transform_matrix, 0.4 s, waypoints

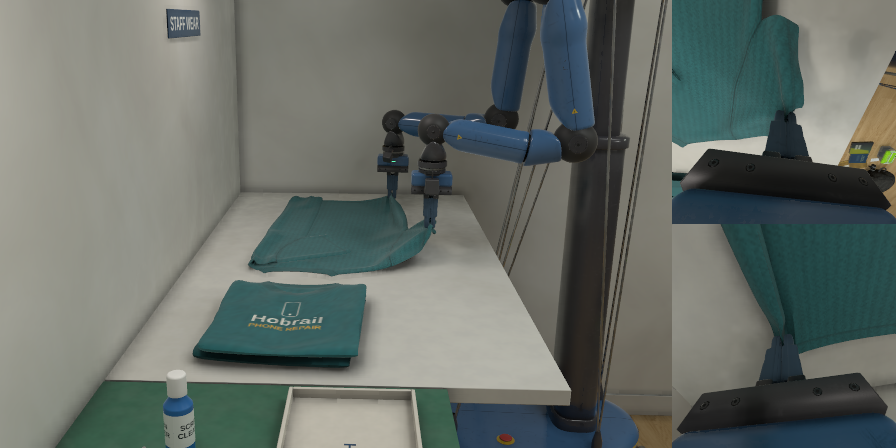R 410 -305 37, 1 0 -100, 100 0 1, 4. L 313 200 90, 0 0 -100, -100 0 0, 3. Base. Camera 390 1894 559, 9 -96 -27, -100 -9 0
right matrix: -0.002 1.000 0.006 0.410 1.000 0.002 0.001 -0.305 0.001 0.006 -1.000 0.037; gripper: 0.004
left matrix: 0.000 -1.000 0.004 0.313 -1.000 0.000 -0.001 0.200 0.001 -0.004 -1.000 0.090; gripper: 0.003
base: 0.000 0.000 0.000

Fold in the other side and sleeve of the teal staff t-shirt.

right matrix: -0.001 1.000 0.004 0.423 1.000 0.001 0.001 -0.305 0.001 0.004 -1.000 0.053; gripper: 0.000
left matrix: 0.000 -1.000 0.002 0.361 -1.000 0.000 -0.001 0.200 0.001 -0.002 -1.000 0.142; gripper: 0.000
